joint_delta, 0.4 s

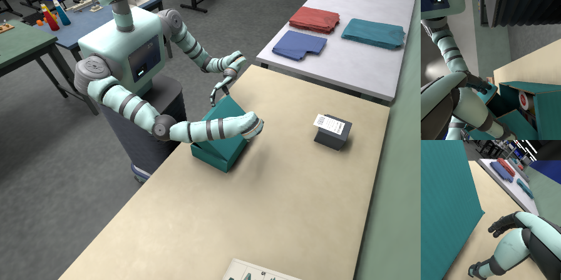R joints 72 16 -26 48 102 -93 -27, 616 -15 881, -4 7 -100, 14 99 7, 62, tips 13 2 105, 18 77 105, 4 77 105. L joints 29 25 -10 114 116 -97 -68, 436 63 915, 47 -58 -67, 63 75 -21, 80, tips 13 7 104, 18 -86 105, 3 -85 105. Torso joints 217. Base. Camera 749 -586 1579, -32 52 -79, 88 47 -4

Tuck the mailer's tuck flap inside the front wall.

R464494494518481522481501t500500500i500500500m500500500 L650591396508526376520499t500499500i501501500m500501500 B500500500
